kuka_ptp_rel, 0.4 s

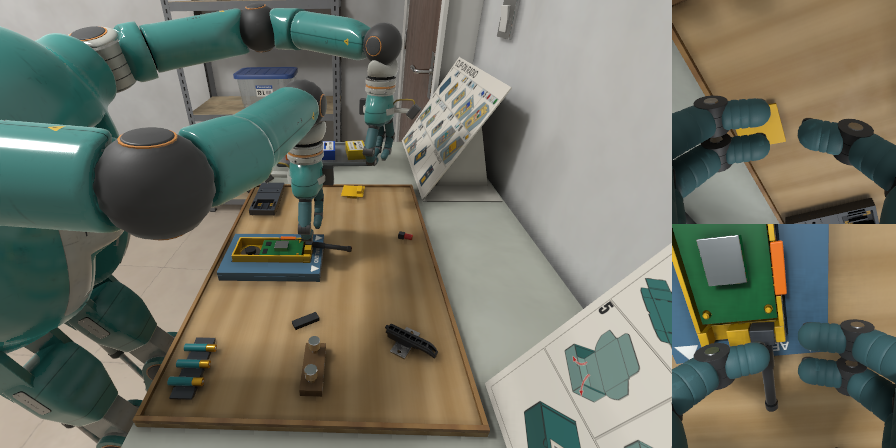R joints 101 27 -72 84 84 -89 -10, 479 45 54, 0 1 -100, 4 100 1, 16, tips 0 -17 130, 12 16 131, -12 16 131. L joints 107 56 -85 68 -79 85 -78, 611 237 115, 0 0 -100, -38 -92 0, 15, tips 0 17 129, 12 -16 131, -12 -16 131. Torso joints 436. Base. Camera 553 -517 430, -4 84 -54, 100 4 -2

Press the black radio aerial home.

R: PTP_REL {A1 -0.21, A2 -0.18, A3 -0.10, A4 0.17, A5 -0.24, A6 0.12, A7 0.30}
R: GRIP(15.4)
L: PTP_REL {A1 -0.01, A2 0.05, A3 0.00, A4 0.06, A5 0.00, A6 -0.02, A7 0.01}
L: GRIP(15.0)
